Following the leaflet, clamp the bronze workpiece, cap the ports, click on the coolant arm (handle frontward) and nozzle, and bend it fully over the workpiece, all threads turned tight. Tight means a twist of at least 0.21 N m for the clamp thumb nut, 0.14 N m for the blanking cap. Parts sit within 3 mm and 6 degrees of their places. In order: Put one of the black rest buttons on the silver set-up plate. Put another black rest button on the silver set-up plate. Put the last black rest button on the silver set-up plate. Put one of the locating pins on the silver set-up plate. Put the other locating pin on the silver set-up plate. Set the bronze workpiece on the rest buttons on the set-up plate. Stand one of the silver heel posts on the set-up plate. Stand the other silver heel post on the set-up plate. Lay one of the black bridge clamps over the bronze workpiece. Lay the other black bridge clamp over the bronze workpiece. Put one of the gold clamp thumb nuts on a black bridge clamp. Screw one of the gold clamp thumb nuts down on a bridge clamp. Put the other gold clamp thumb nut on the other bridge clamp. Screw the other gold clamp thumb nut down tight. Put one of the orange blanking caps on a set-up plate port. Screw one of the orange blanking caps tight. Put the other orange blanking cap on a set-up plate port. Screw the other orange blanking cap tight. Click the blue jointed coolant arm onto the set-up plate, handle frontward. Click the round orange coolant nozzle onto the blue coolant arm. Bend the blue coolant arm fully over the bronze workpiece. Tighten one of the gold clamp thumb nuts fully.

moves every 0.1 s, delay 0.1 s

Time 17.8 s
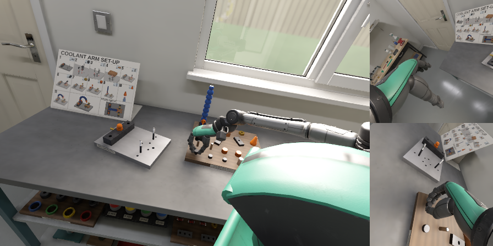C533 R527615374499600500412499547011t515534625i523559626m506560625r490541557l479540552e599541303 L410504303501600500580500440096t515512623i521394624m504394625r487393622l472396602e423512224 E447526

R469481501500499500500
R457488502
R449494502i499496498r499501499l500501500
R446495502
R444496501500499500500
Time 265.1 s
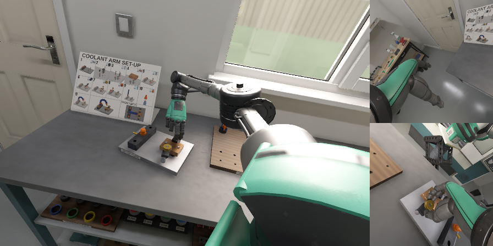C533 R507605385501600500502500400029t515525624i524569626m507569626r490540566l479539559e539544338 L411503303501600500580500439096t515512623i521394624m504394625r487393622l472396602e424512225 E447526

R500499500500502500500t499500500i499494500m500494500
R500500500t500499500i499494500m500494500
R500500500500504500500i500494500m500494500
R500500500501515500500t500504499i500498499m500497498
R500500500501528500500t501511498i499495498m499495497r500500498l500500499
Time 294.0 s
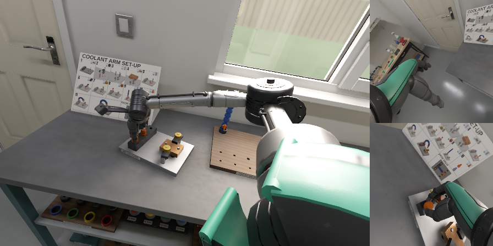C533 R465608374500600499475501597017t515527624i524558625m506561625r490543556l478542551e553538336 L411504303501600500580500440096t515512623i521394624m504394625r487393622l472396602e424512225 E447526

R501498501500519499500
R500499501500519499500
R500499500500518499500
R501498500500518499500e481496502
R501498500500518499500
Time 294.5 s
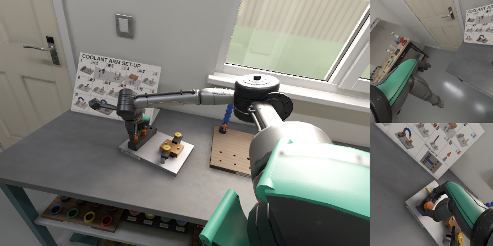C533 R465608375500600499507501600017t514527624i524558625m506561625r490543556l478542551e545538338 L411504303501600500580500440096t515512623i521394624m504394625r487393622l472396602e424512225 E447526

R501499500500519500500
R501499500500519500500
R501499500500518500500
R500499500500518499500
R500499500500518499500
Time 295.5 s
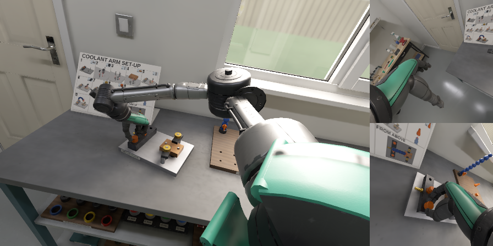C533 R465608375500600499565501576017t514528624i524558625m506562625r490543556l478542551e529537338 L411504303501600500580500440096t515512623i521394624m504394625r487393622l472396602e424512225 E447526

R501499499500518500500
R501499499500518500500
R501499499500518500500
R500499499500518499500
R500499499500518500500
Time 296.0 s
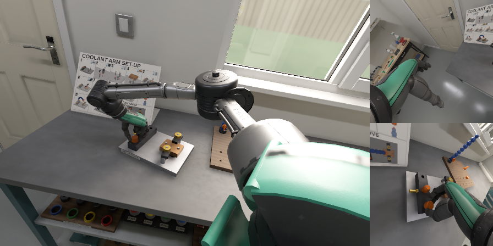C533 R466608375499600499586501552017t514528624i524558625m506562625r490543556l478542551e522539337 L411504303501600500580500440096t515512623i521394624m504394625r487393622l472396602e424512225 E447526

R500499499500518500500
R500499499500518500500e488501496
R501499499500518500500
R501499499500519500500
R501500498500524500500
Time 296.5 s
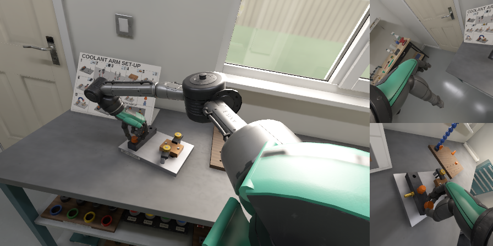C533 R466608375499600499598501522017t514528624i524559625m506562625r490543556l478542551e515541335 L411504303500600500580500439096t515512623i521394624m504394625r487393622l472396602e424512225 E447526

R500499498500527500500
R500499498500519500500
hold
hold
R500500499t503511497i498492497m501497499
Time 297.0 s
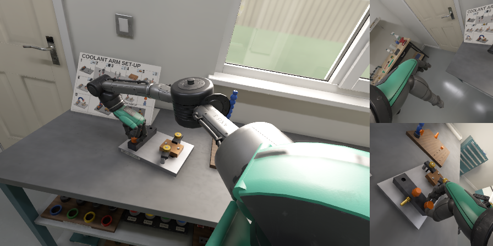C533 R466608375499600500599501489017t515528624i524559625m506562625r490543556l478542551e510544333 L411504303501600500580500440096t515512623i521394624m504394625r487393622l472396602e424512224 E447526

R500501500500498499500t501504499i499497499m500499500
Rt500499500i500501500m500501500
R500501500500496499500t500499500i500501500
R500501500500485500500t500498500i500502500m500502500
R500501501500472500500t500498500i500502500m500503500e519490506
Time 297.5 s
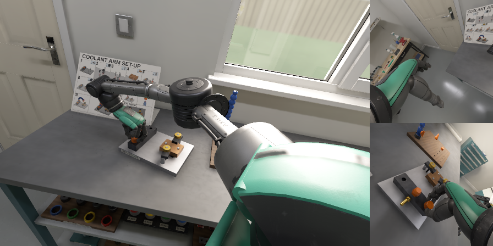C533 R466608375500600500600500492020t515526624i524560626m506563625r490543556l478542551e509544333 L411504303501600500580500440096t515512623i521394624m504394625r487393622l472396602e424512225 E447526

R500500501500459501500t500495500i500507500m500506500r500499501l500499501
R500499501500450500500t500497500i500508500r500500503l500500503
R500498501500445500500t500499500r500499505l500499504e542486508
R500499501500443500500t500501500r500497505l501498506
R499499501500443500500r500498505
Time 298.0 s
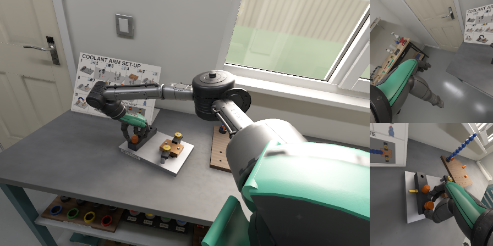C533 R466609375501600500580500560031t515523624i524569626m506569625r490543559l478542553e524539337 L411504303501600500580500439096t515512623i521394624m504394625r487393622l472396602e424512225 E447526

R499499500500444500500t500501500i499500500r500499504l500499502
R499499500500444501500l500500502e551500498
R500499500500444501500r500500502
R501500500500444501500r500500502
R501499500500444501500
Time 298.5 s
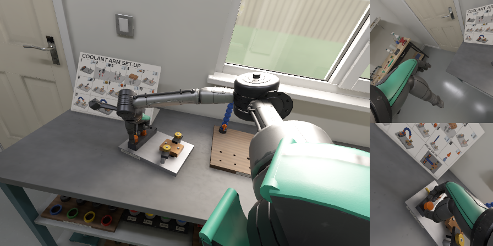C533 R465608375501600499494501600031t515523624i523570626m506569625r490541565l478540559e548537337 L411503303501600500580500440096t515512623i521394624m504394625r487393622l472396602e424512225 E447526

R501499501500448501500l501499501
R500500500499452500500
R500500500499456500500e510499497
R500500501499458501500
R501499502499460501500
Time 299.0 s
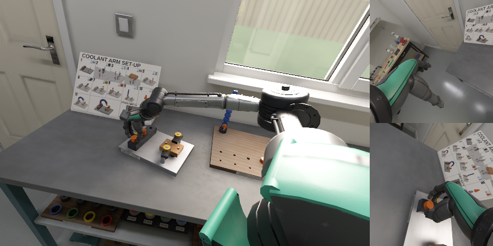C533 R465608374502600500418502558030t515524624i523569626m506569625r490540566l479539560e562540334 L411503303501600500580500439096t515512623i521394624m504394625r487393622l472396602e424512225 E447526

R501499501499460501500
R500499500499459501500
R499499500499457501500e477509507
R499500499499452501500
R500501498499447500500
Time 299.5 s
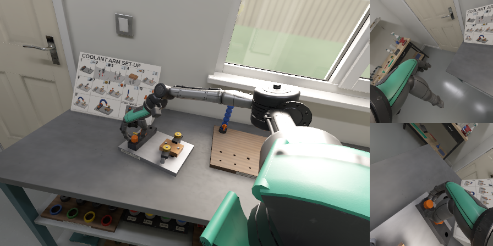C533 R465608375501600500401501490030t515524624i523569626m506569625r490540566l479539560e557542336 L411503303500600500580500440096t515512623i521394624m504394625r487393622l472396602e424512225 E447526

R500500499499443500500
R500499499499444500500
R500499498499453500500
R500499498500464500500
R501500499500478499500
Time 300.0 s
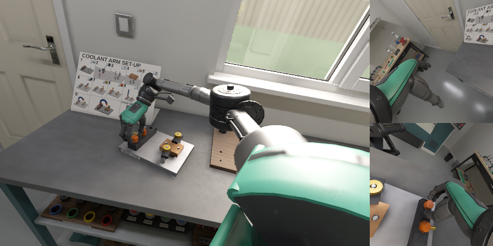C533 R465608374499600499447499415030t515524624i523569626m506569625r490540566l479539560e531547338 L411503303500600500580500440096t515512623i521394624m504394625r487393622l472396602e424512225 E447526

hold
R501500501501498499500
R501500501501499499500
hold
hold
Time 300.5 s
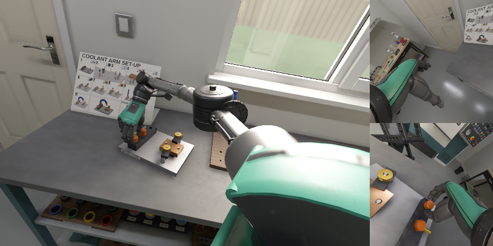C533 R465608374500600500465500406030t515524624i523569626m506569625r490540566l479539560e522548337 L411503303500600500580500440096t515512623i521394624m504394625r487393622l472396602e424512225 E447526

hold
R500499500500501500500t500505500i500494500m500495500
R500499500500502500500
Rt500505500i500494500
R501499500501502499500t500505500i500494500m500495500
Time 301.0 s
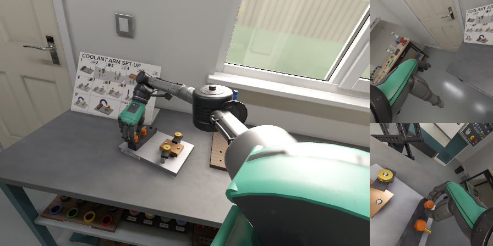C533 R465608374500600500464500407022t515527624i523564626m506565625r490540566l479539560e522548337 L411503303501600500580500439096t515512623i521394624m504394625r487393622l472396602e424512225 E447526

Rt500499500i500494500m500495500
R500500500500504500500t500501500i500498500m501500500e504496501
R500500501500515500500t501506498i500496498m500498498r500500499l500500499e518495503
R500500502500529500500t502514497i499495498m500497498r500500497l500500497
R500500502501543500500t502516495i499492497m500494497l501500497
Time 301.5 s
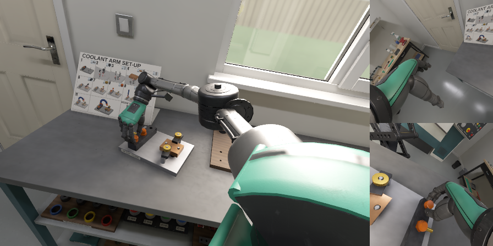C533 R466608375502600500451501413019t514528624i524562626m506563625r490540566l479539559e526546338 L411503303501600500580500440096t515512623i521394624m504394625r487393622l472396602e424512225 E447526

R500499501501553501500t502514496r500500497e564492499
R500499501501558501500i498490497m500493498r500500497l501501497
R500499501501557501500
R500499502501552501500r500500497
R500499502501547501500r500500497l500500498
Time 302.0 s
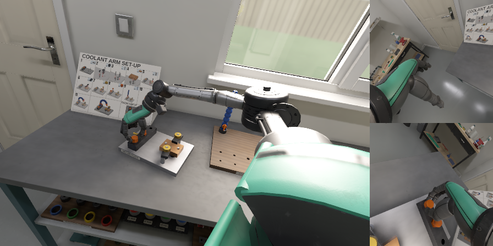C533 R465609375502600500401502485017t515530624i525562626m507562625r490540561l479540555e553543337 L411504303501600500580500439096t515512623i521394624m504394625r487393622l472396602e424512225 E447526

R499499502501544501500
R499499502501542501500t501514496r500501497l500500498
R499499502501541501500
R500499502501542500500e498496501
R500499503501545500500i498492497m499496498r499501499l500501499
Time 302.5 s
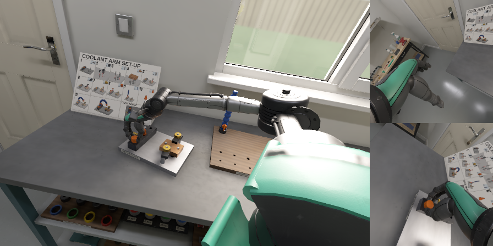C533 R465609374501600499417501556017t516529624i524561626m506561625r491541557l479540552e563543334 L411504303501600500580500440096t515512623i521394624m504394625r487393622l472396602e424512225 E447526

R499498503501549500500
R499499503501553500500
R500499503501557500500i499493498m500497499r500501499l500501499e457494511
R500499503501559499500
R500498503501560499500
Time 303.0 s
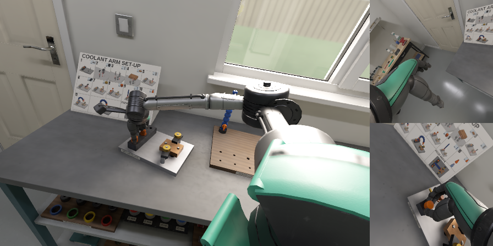C533 R465608375499600499492501600018t514527624i524560625m506560624r490542556l478541551e552541337 L411503303500600500580500440096t515512623i521394624m504394625r487393622l472396602e424512225 E447526

R500499502501561498500
R501499502501561498500e443503499
R501499501500560499500t506518496i499497499r500501500
R501499500500559499500
R501500500500553499500t508518495e458509491
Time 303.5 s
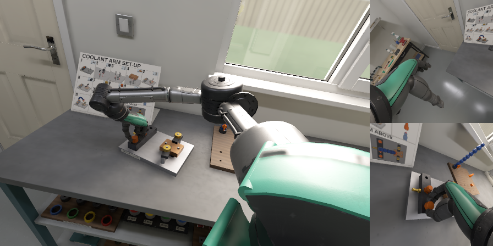C533 R466609376500600501581500558017t511528624i524559625m506561625r490543556l478542551e527542338 L411503303500600500580500440096t515512623i521394624m504394625r487393622l472396602e424512225 E447526

R501500500499543499500
R502500500499527499500i499495498m500495497
R502500500
hold
hold
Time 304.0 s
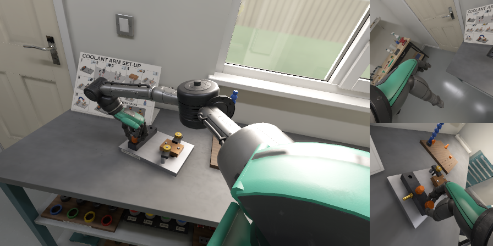C533 R466608375501600501599499510017t513529624i524560625m506562625r490543556l478542551e513545335 L411503303501600500580500440096t515512623i521394624m504394625r487393622l472396602e424512225 E447526

Rt504510498i499496499m500496499
R501499500499499500500t501502500i500499500m500499500
R500499500t500499500i500501500m500501500
R500499500499497500500t500499500i500502500m500502500
R500499500499486500500t500499500i500503500m500502500
R500499499499474500500t500498500i500503500m500503500
R499499499500460500500t501496500i500507500m500505500r500499502l500499502
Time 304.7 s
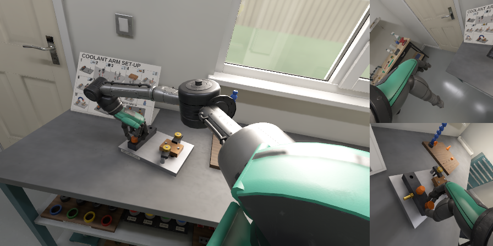C533 R466608375500600500598500518022t513526625i524562625m506564625r490543556l478542551e515545335 L411504303501600500580500439096t515512623i521394624m504394625r487393622l472396602e424512225 E447526

R500499500500452500500m500504500r500498504l500499503e536488507
R500499500500447499500t502499500r500498507l501497504
R500499500500446499500r500500504l501499505
R500500499499446500500r500500502
R500500500499447500500m501500500r500500502l500500503e548499499
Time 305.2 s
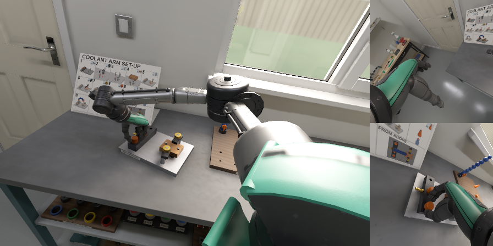C533 R465609376501600500554499584030t515524625i524569625m506569625r490541562l479539555e532541338 L411504303501600500580500439096t515512623i521394624m504394625r487393622l472396602e423512225 E447526

R500500500500447500500
R500500500500446500500l500500502
R500499500499446501500r500500502
R501499500499447501500e536501490
R501499500499451501500
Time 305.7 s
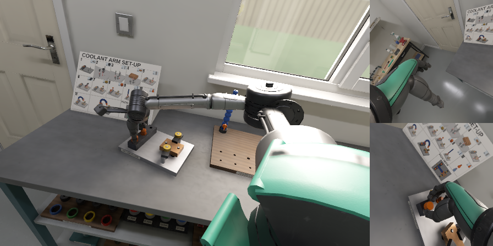C533 R465608375502600500463501593030t515524625i524569625m507569625r490541564l479539559e556541336 L411503303501600500580500439096t515512623i521394624m504394625r487393622l472396602e424512225 E447526

R500499501499454501500r500499501
R500500501499457500500
R500500501499459501500
R501500501499460501500
R501499501499459501500
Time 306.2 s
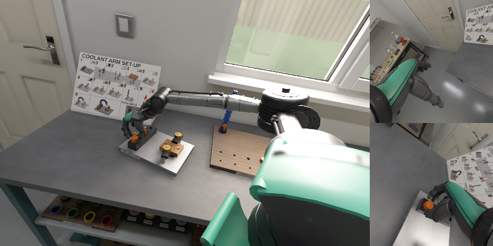C533 R465609374502600501407502537030t515524625i524569625m507569625r490540566l479539559e562542334 L411504303501600500580500440096t515512623i521394624m504394625r487393622l472396602e424512225 E447526

R500499500499457500500
R499499499499454500500
R499500499498450500500e458502509
R500500499498447500500
R500499500499446500500
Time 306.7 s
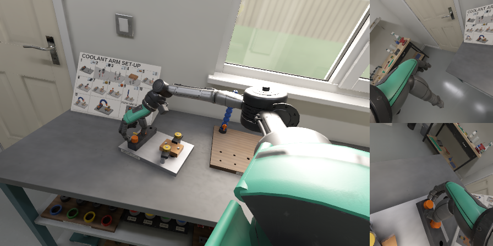C533 R465609374501600500408501462030t515524625i524569625m507569625r490540566l479539559e550544337 L411503303500600500580500440096t515512623i521394624m504394625r487393622l472396602e424512225 E447526

R500500499499449500500
R500500499499457500500
R501500498500470499500
R501500499500485498500
R501499500
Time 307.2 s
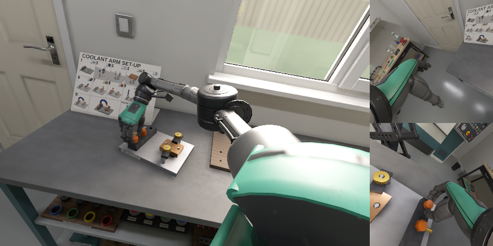C533 R465608374499600500461499408030t515524625i524569625m507569625r490540566l479539559e524547337 L411504303501600500580500440096t515512623i521394624m504394625r487393622l472396602e424512225 E447526

R501499500500499499500
hold
hold
R500500500501501500500t500503500i500498500m500498500
Rt500506500i500495500m500496500
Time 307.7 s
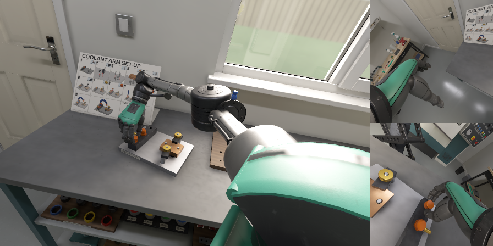C533 R465608374501600500466500406030t515524625i524569625m507569625r490540566l479539559e521547337 L411504303501600500580500440096t515512623i521394624m504394625r487393622l472396602e424512225 E447526

R501500500500502500500t500506500m500495500
Rt500506500i500495500m500495500
R501499500500502500500t500500499i500495500m500495500
R500499500500504500500i500495500m499500500
R500499500500515500500t500504499i499499500m500499500e520494503
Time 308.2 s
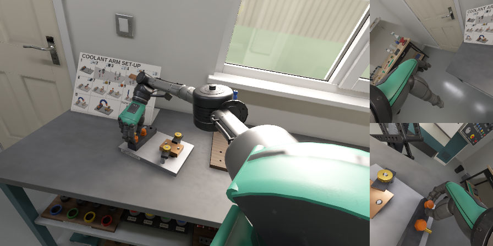C533 R466608374501600500463500407020t515528625i524563626m507564625r490540566l479539559e523547337 L411504303501600500580500439096t515512623i521394624m504394625r487393622l472396602e424512225 E447526

R500500501500529500500t501511498i499498499m500497498r500500499l500500499
R501500501501543500500t501517497i499495498m500494498r500500497l501500497
R500499501501553500500t502516496i499493497m499493497
R500499500501557501500i498492497m499492497r500500497e563491494
R499499501501556501500t502513496r500500497l500500498
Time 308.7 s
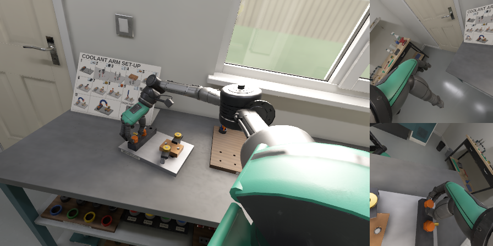C533 R465609375502600500420502440017t514531624i524564626m506564625r490540564l479539557e542545338 L411504303501600500580500439096t515512623i521394624m504394625r487393622l472396602e423512225 E447526

R499499501501551501500l500500498
R499499501501545501500r500500497l500500498
R499499501501542502500m500494498r500500497l500501498
R499499502501541501500
R499499502501541501500t500515496i499492498m500495498r500501497l500501498
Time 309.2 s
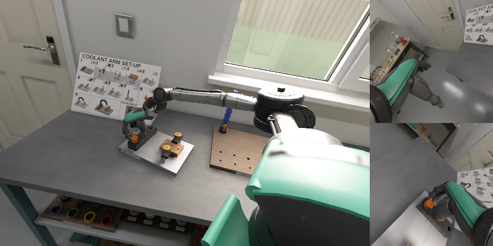C533 R465609374502600500402502521017t516530625i524563625m506562625r491540560l479540554e561542334 L411503303501600500580500440096t515512623i521394624m504394625r487393622l472396602e424512225 E447526

R499499502501542500500
R499499502501545500500
R499499503501548500500i499494498r499501499l500501499
R499499503501552500500
R499499503501556500500
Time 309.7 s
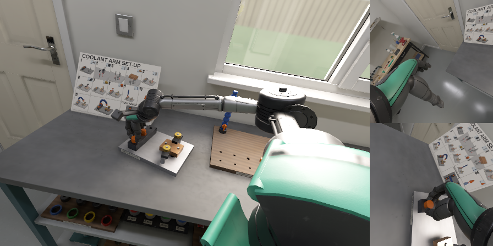C533 R465609374501600499443501582017t514529625i524562625m506562625r490541557l478541552e560542335 L411503303500600500580500440096t515512623i521394624m504394625r487393622l472396602e424512225 E447526

R499499503501559500500t503517495m500496498r500502499e452496510
R500499503501560499500
R500499502501561498500e442496504
R500500502501561498500
R500499502501560499500t506517495e446502496
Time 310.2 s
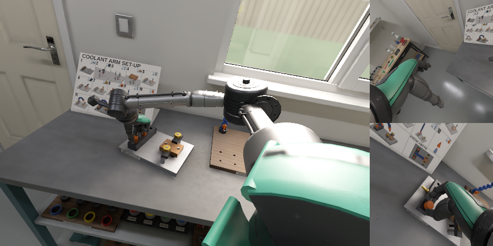C533 R465609375499600499538501592017t512529625i524561625m506561625r490543556l478542551e538541339 L411503303500600500580500440096t515512623i521394624m504394625r487393622l472396602e424512225 E447526

R501500501500560499500
R501500501500554499500
R501500500499546499500t508517495i499496499
R501500500499530499500
R501500500499515499500
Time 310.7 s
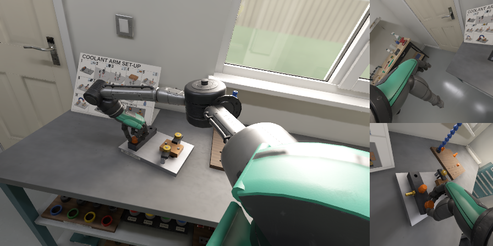C533 R465609375500600501597500523017t511530624i524561625m506563625r490543556l478542551e516545336 L411504303500600500580500440096t515512623i521394624m504394625r487393622l472396602e424512225 E447526

hold
hold
Rt507515496i499494498m500494498
R501500501499499500500t503507498i499497499m500497499
Rt499500500i500501500m500501500
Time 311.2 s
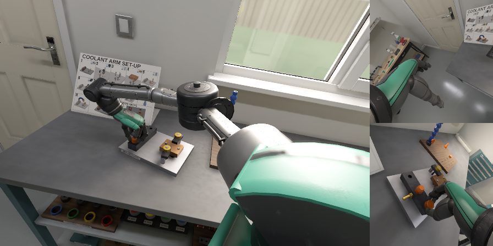C533 R465609375500600501600499510017t513530624i524562625m506563625r490543556l478542551e513546335 L411504303501600500580500440096t515512623i521394624m504394625r487393622l472396602e424512225 E447526

R500500500499498499500t500499500
R499500500499496499500t500499500i500502500m500502500
R499500499499486500500t501498500i500502500m500502500e507494503
R500499500500474500500t501497500i500504500m500503500
R500499500500461500500t501496500i500504500m500505500r500499502l500500502
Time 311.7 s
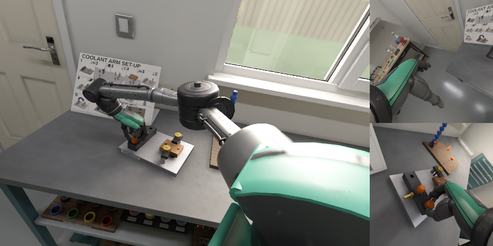C533 R465609375501600500598499519022t512528624i524564625m506566625r490543556l478542551e514545335 L411504303501600500580500440096t515512623i521394624m504394625r487393622l472396602e424512225 E447526

R500499500499452500500t502497500i500504500m500504500r500498506l500500503
R500499499499447500500m500502500r500498504l500499503e542490507
R500499499500446500500r500497504l501498506
R500499499500446500500t501500500r500498504l501497504
R501499500500447500500l501499504
